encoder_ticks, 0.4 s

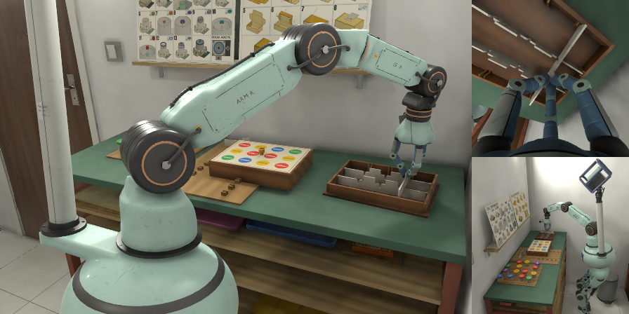R joints 38 53 54 8 67 53, 513 -402 72, 2 4 -100, -8 -100 -4, 0, tips 0 -10 147, 6 5 146, -6 4 146. Torso joints 280. Base. Camera -569 -458 535, 82 44 -37, 45 -89 -5
2485,2652,2664,2139,2816,2652,0,0,-10,147,6,5,146,-6,4,146,280,0,0,2048

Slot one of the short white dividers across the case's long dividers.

2483,2670,2647,2136,2819,2656,0,0,2,141,-6,-3,138,6,-4,138,280,0,0,2048
